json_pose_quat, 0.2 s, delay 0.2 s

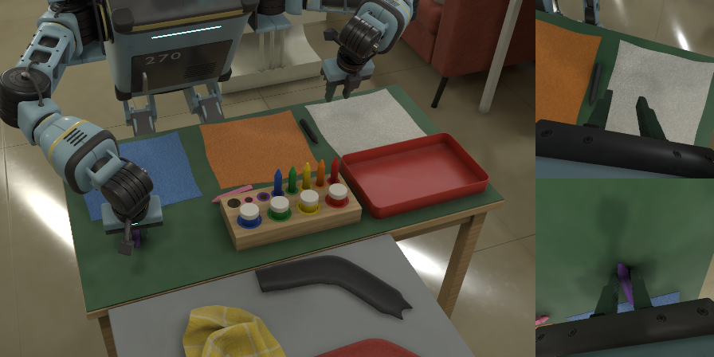R 592 -234 775, -33 3 -94, -11 -99 1, 19. L 387 316 870, -34 0 -94, 0 100 -1, 37. Base. Camera 1518 -304 1731, -70 27 -67, 35 94 1
{"right": {"position": [0.592, -0.234, 0.775], "rotation": [0.006, -0.984, 0.053, 0.170], "gripper": 0.019}, "left": {"position": [0.387, 0.316, 0.870], "rotation": [0.175, -0.003, -0.985, 0.003], "gripper": 0.037}, "base": [0.000, 0.000, 0.000]}

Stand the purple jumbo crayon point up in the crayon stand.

{"right": {"position": [0.591, -0.234, 0.780], "gripper": 0.010}}
